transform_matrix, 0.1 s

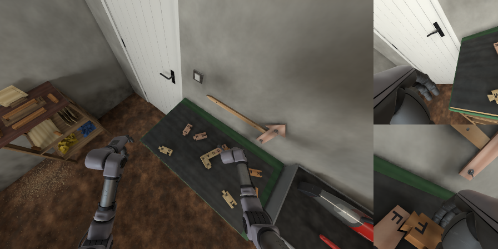R 448 -324 922, 0 0 -100, 47 -88 0, 39, tips 15 19 124, 23 73 125, 5 73 125, -12 43 55, -28 41 51. L 429 329 1151, 0 0 -100, -100 0 0, 66, tips 15 -6 124, 24 -87 125, 5 -87 125, -11 -40 66, -27 -38 59. Base. Head 0 63. Camera 223 0 1846, 45 0 -89, 0 -100 0
right matrix: 0.883 0.470 0.002 0.448 0.470 -0.883 0.003 -0.324 0.003 -0.002 -1.000 0.922; gripper: 0.039; thumb: 0.015 0.019 0.124; index: 0.023 0.073 0.125; middle: 0.005 0.073 0.125; ring: -0.012 0.043 0.055; little: -0.028 0.041 0.051
left matrix: 0.000 -1.000 -0.002 0.429 -1.000 0.000 -0.003 0.329 0.003 0.002 -1.000 1.151; gripper: 0.066; thumb: 0.015 -0.006 0.124; index: 0.024 -0.087 0.125; middle: 0.005 -0.087 0.125; ring: -0.011 -0.040 0.066; little: -0.027 -0.038 0.059
base: 0.000 0.000 0.000
head: -0.001 1.099

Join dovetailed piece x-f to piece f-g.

right matrix: 0.883 0.470 0.003 0.448 0.470 -0.883 0.003 -0.324 0.004 -0.002 -1.000 0.916; gripper: 0.025; thumb: 0.016 0.031 0.122; index: 0.023 0.068 0.124; middle: 0.005 0.067 0.123; ring: -0.012 0.043 0.056
left index: 0.024 -0.086 0.125; ring: -0.011 -0.040 0.065
